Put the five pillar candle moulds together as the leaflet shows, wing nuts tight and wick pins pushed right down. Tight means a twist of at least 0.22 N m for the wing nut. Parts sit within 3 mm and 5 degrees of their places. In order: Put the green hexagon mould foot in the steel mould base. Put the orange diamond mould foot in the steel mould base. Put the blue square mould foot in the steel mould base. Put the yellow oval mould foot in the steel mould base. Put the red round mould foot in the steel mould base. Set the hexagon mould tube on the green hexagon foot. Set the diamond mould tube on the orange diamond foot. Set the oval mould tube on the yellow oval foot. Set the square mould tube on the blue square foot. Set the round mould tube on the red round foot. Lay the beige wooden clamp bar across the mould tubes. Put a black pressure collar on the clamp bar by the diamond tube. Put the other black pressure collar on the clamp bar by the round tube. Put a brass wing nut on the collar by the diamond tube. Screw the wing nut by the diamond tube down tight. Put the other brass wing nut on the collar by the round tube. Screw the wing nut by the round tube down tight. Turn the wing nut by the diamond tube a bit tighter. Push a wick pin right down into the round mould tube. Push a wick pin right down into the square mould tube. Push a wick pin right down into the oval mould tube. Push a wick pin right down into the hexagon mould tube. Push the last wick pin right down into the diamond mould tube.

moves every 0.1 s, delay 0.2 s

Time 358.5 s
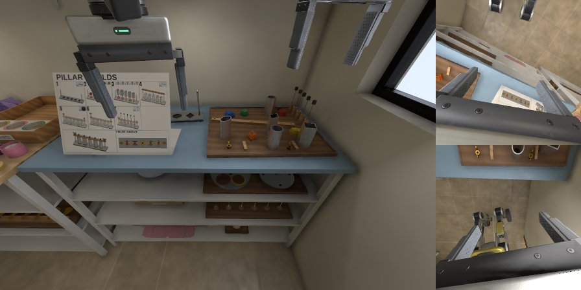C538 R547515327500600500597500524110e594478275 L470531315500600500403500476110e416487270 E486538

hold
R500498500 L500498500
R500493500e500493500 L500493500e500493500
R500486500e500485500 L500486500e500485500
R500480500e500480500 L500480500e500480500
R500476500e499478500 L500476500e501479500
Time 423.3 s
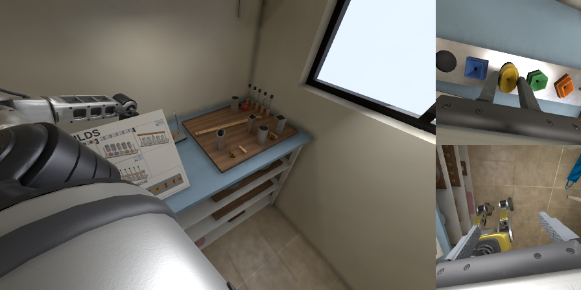C543 R573535233500600500572500431110e585479162 L415618381486597519581500559036e398538308 E543544

L500496501500515500500
L500499501500518500500e497504493
L501499501500519500500
L501499501500519500500
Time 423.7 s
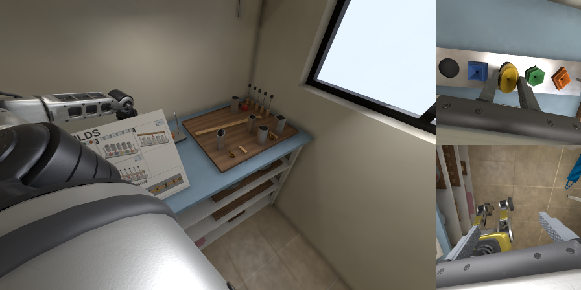C543 R573535233500600500572500431110e585479162 L415616382490597521590500543036e396539306 E543544

L500499501501519500500
L500499501501519500500
L501499500500518500500
L501499501500518500500e499502498
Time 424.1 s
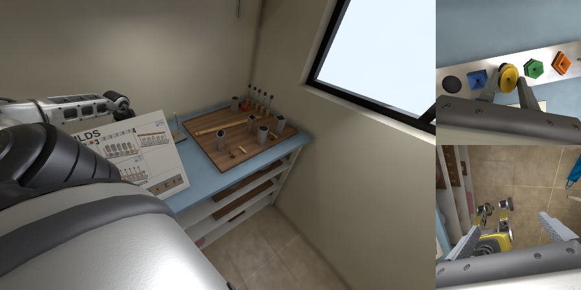C543 R573535233500600500572500431110e585480162 L415616382496597524599500515036e395539304 E543544

L501499501500519500500
L501499501500519500500
L501500500500519500500
L501500500500519500500e500504499
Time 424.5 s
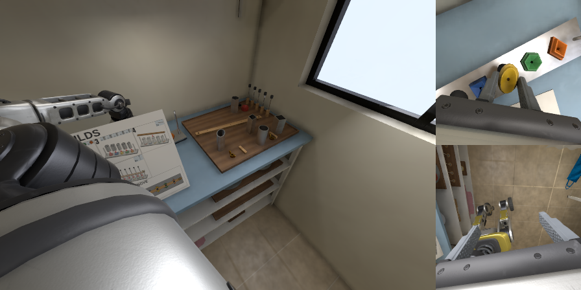C543 R573535233500600500572500431110e585480162 L415615382503597524599500487036e395539303 E543544

L500499500500519500500
L500499500500519500500
L500500500500518500500
L501500500500518500500
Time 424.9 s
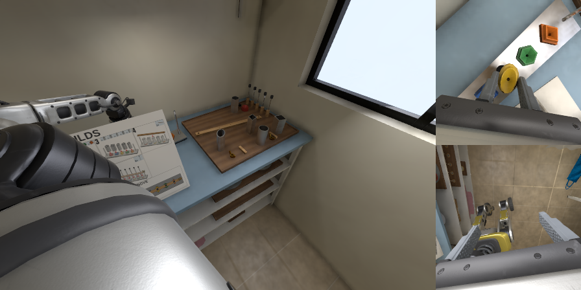C543 R573535233500600500572500431110e585480162 L415615382510597522591500459036e395540303 E543544

L501499500500519500500
L501499500500519500500e502504503
L501500500500519500500
L500500500500519500500
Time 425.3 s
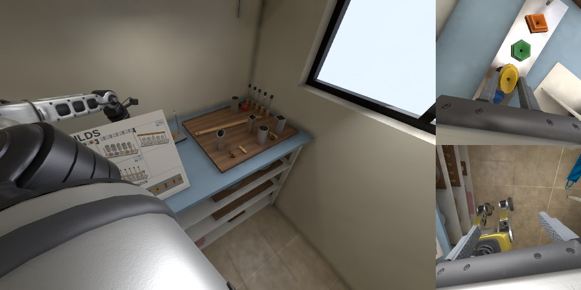C543 R573535233500600500572500431110e585480162 L416615383516597519576500435036e396541304 E543544

L500499500500519500500
L500499499500519500500
L501500499500519500500
L500500500500518500500
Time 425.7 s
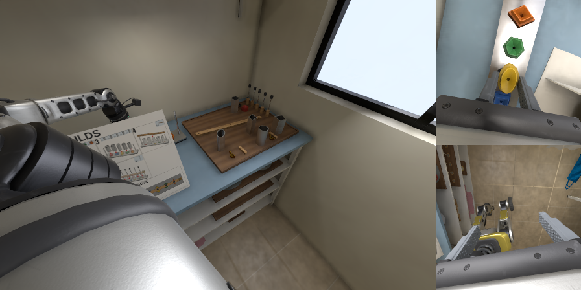C543 R573535233500600500572500431110e585480162 L416615382520597513554500416036e397541306 E543544

L500500500500518500500e504502507
L500500500500519500500
L500500499500519500500
L500499499500519500500
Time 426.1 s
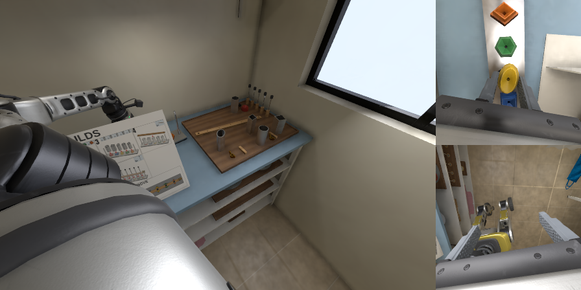C543 R573535233500600500572500431110e585480162 L416615382523597507528500404036e399541309 E543544

L499499499500519500500
L499500500500519500500
L500501500500519500500
L500500500500518500500e507491512
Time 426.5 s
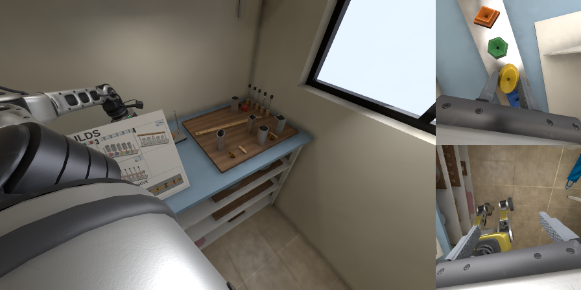C543 R573535233500600500572500431110e585480162 L416615382525597500500500400036e401539313 E543544

L499500499500518500500
L499501499500519500500e508490512
L499500499500519500500
L499501499500519501500
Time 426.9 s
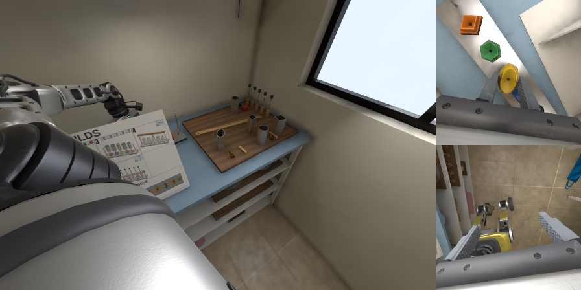C543 R573535233500600500572500431110e585480162 L416615382524597493472500404036e404535318 E543544

L499501499500519500500
L500501499500519500500
L499501500500518500500
L499501499500518500500
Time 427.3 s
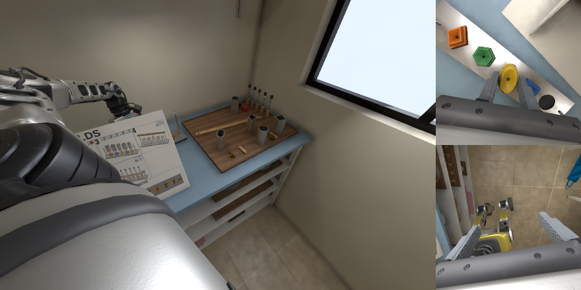C543 R573535233500600500572500431110e585480162 L415615381521597487445500416036e408534322 E543544

L499501499500518500500
L499502499500518501500
L499503499500516501500
L499508500500509500500
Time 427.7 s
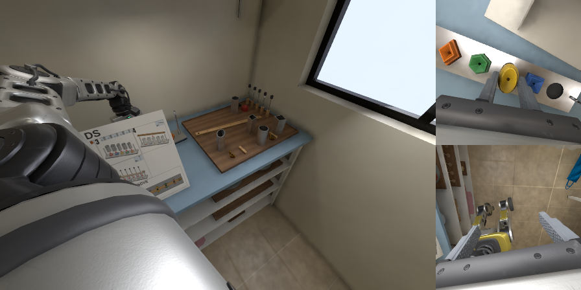C543 R573535233500600500572500431110e585480162 L415616381516597482425500434036e411534325 E543544

L499512500500503500500
L500508501e505503503
Le501504500
L500500500
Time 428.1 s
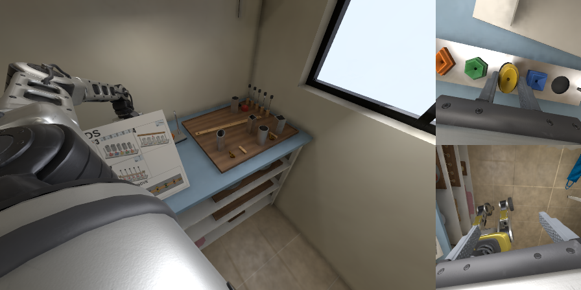C543 R573535233500600500572500431110e585480162 L415620381514597480419500441036e413534327 E543544

hold
L500501500
L500507500
L501514500
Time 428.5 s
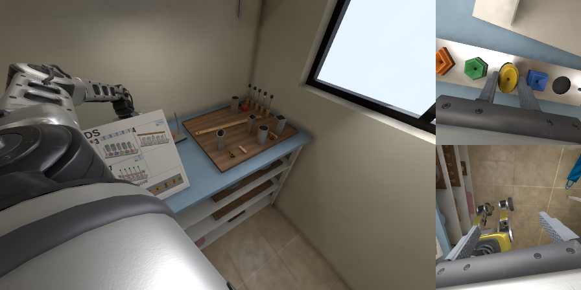C543 R573535233500600500572500431110e585479162 L415620381514597481419500441036e413534327 E543544

L501515501
L500512501
L500508500
L500507499
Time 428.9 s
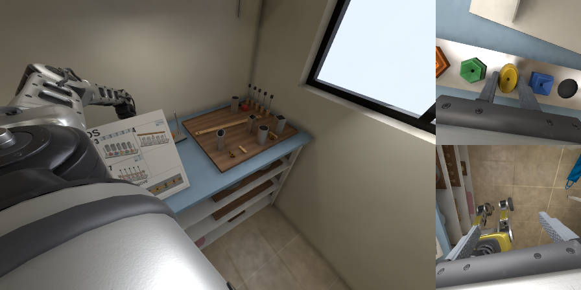C543 R573535233500600500572500431110e585479162 L415625381514597480419500441036e417536330 E543544

L500504500e501505500
hold
hold
hold
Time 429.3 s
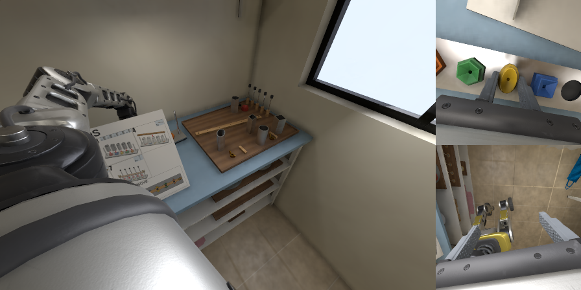C543 R573535233500600500572500431110e585479162 L415627381514597481419500441036e417537330 E543544

L500501500
L500502500
L500503500
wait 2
L500501500
hold
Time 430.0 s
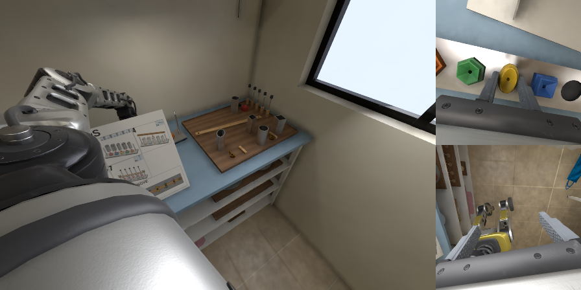C543 R573535233500600500572500431110e585480162 L415627381514597481419500441036e418537331 E543544

hold
hold
L500500500
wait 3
L500500500500500500510
hold
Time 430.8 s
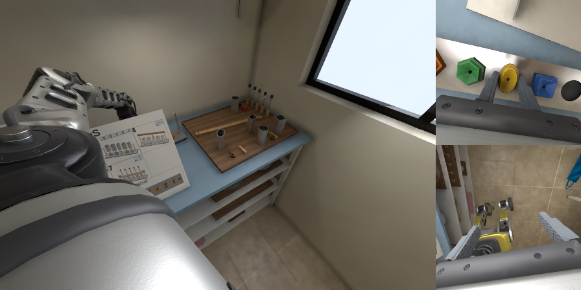C543 R573535233500600500572500431110e585480162 L415627381514597481419500441036e417537330 E543544

hold
hold
L500498500
L500490500
L501482500500499500500
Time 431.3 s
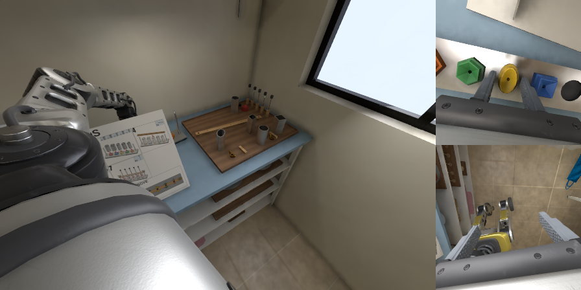C543 R573535233500600500572500431110e585479162 L415627381514597481419500441046e417537330 E543544

L503476496500495500500
L505474493500490500517
L505477490499486499500
L506481489499484499500
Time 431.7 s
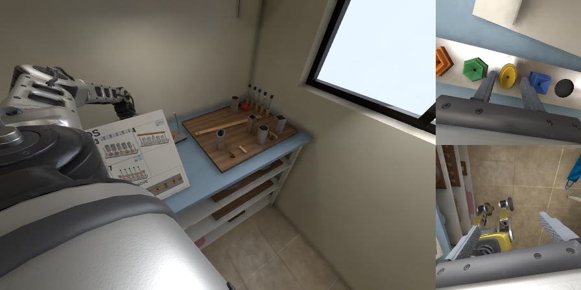C543 R573535233500600500572500431110e585479162 L416619380515597482422500437046e409533324 E543544

L507483490500483500500
L506482490500483500500
L506482490500483500500
L507482490500484500500
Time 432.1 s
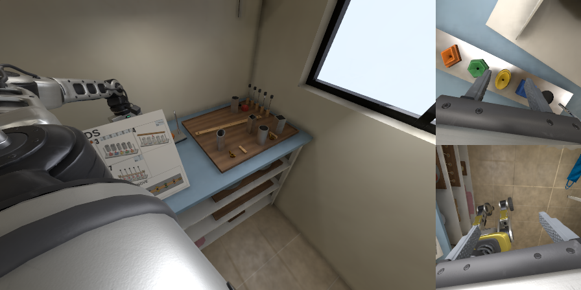C543 R573535233500600500572500431110e585479162 L418610376519597486440500420063e401532315 E543544

L506485490499489500500
L504488492499493499500e494501488
L502494496e496502492
Le499502498
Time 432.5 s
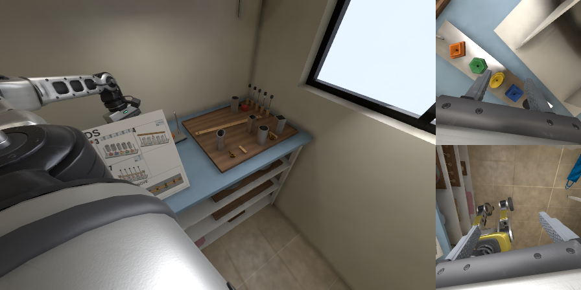C543 R573535233500600500572500431110e585479162 L421603371522597489457500410063e397531308 E543544

hold
hold
B501500500
B506500497
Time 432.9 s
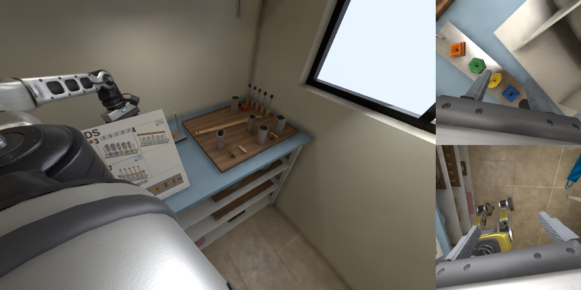C543 R573535233500600500572500431110e585479162 L421602371523597490459500409063e396532307 E543544

B514500493
B524500488
L501500501500500501500 B534499483
B543499479
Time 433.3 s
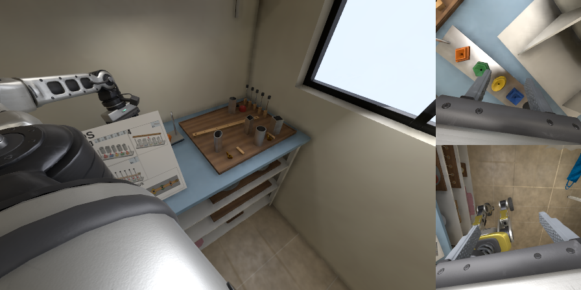C543 R573534233500600500572500431110e586479162 L421602371523597490459500409063e397532308 E543544

L502500501 B550499475
B556499472
B561498470
B565498468
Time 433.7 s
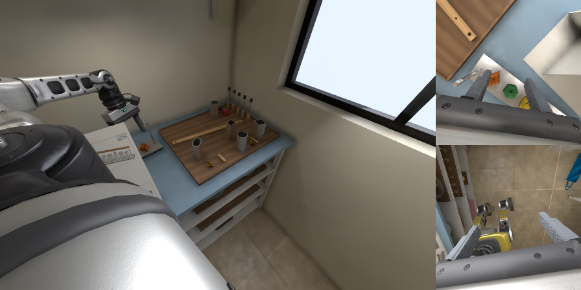C543 R573535233500600500572500431110e585479162 L421602371522597490459500409063e397532308 E543544

B567498467
B568498467
B567498467
R500500499 B565498467
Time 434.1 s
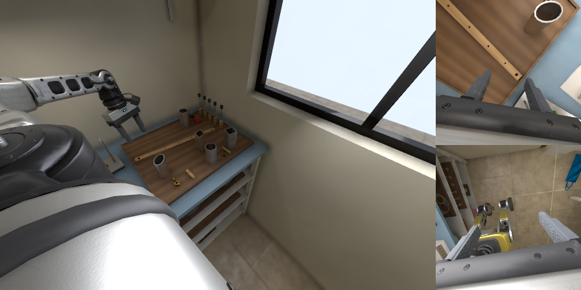C543 R573535233500600500572500431110e585479162 L421602371522597490459500409063e397532307 E543544

R500500499 B562498469
B557498472
B551499475
B544499478
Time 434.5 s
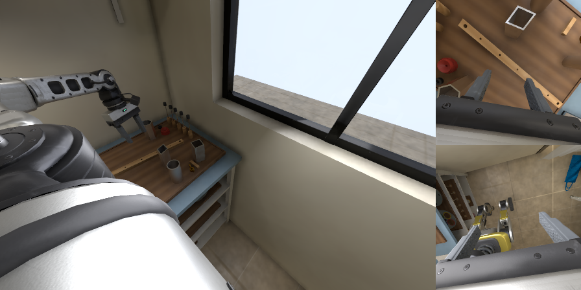C544 R573535233500600500572500431110e585480161 L421602371522597490459500409063e396532307 E543544

B536500482
L499500499 B527500486
B517500491
B508500496
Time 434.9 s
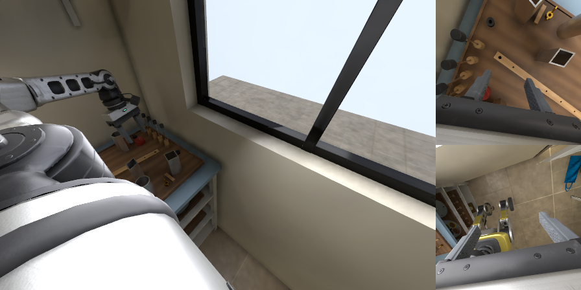C544 R573535233500600500572500431110e585480161 L421602371522597490459500409063e396532307 E543544

hold
hold
hold
hold
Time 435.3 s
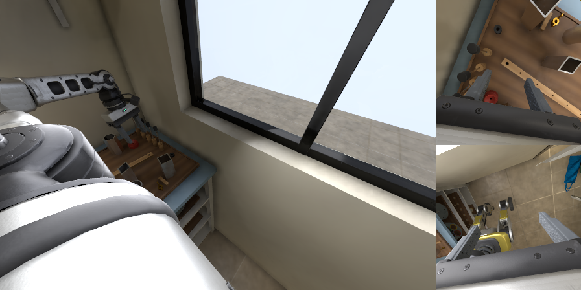C543 R573535233500600500572500431110e585480162 L421602371522597490459500409063e397532307 E543544

L490503500500498501500
L479507501501495502500
L472509502502490504500
L471509505502486506500
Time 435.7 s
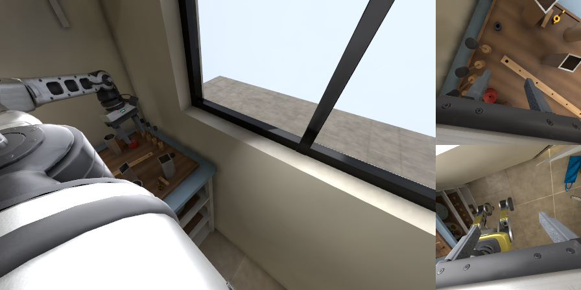C543 R573535233500600500572500431110e585480162 L417603371521597491462500407063e396531307 E543544

L474510509502484508500
L478510515502484508500
L484510521501484508500
L490509525501484508500
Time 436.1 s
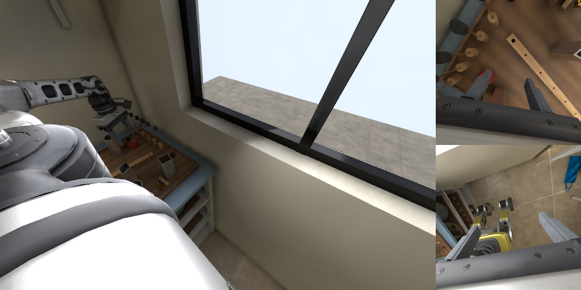C543 R573535233500600500572500431110e585480162 L405607375512599498484500401063e397531308 E543544

L493511525501485507500
L494513523500487506500
L496514515500492504500
L498514507500497502500
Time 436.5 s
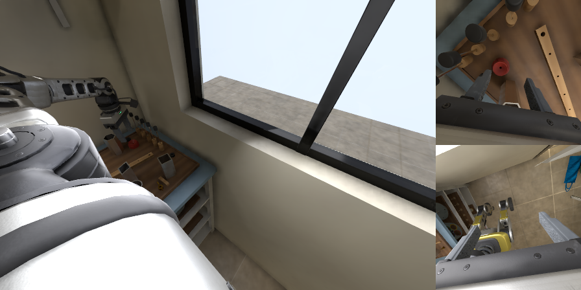C543 R573535233500600500572500431110e585480162 L402612386502600500507500400063e404532318 E543544

L499508502
hold
hold
L500500500
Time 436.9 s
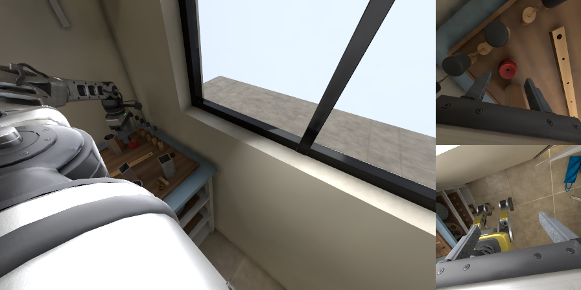C543 R573535233500600500572500431110e585480162 L401616387500600500509500400063e407533321 E543544

hold
L500501499
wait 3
L499508500
L499516501
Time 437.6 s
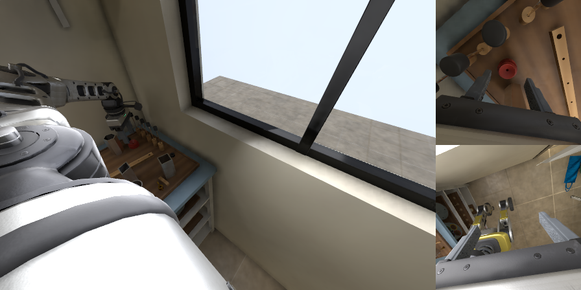C543 R573535233500600500572500431110e585480162 L401616387500600500509500400063e407533321 E543544

L500520502
L500520501
L500516500
L500510500501500501500
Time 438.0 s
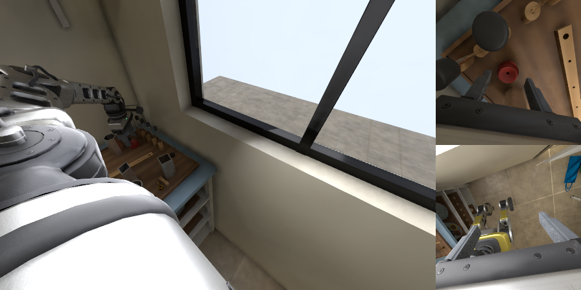C543 R573535233500600500572500431110e585480162 L401623388500600500509500400063e411534325 E543544

L500505500
L500502500500500500500
hold
hold
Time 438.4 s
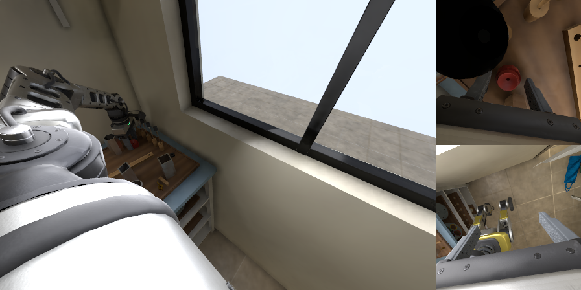C543 R573535233500600500572500431110e585480162 L401627387499600500509500400063e412535326 E543544

hold
L500499500500500500470
hold
L500500500
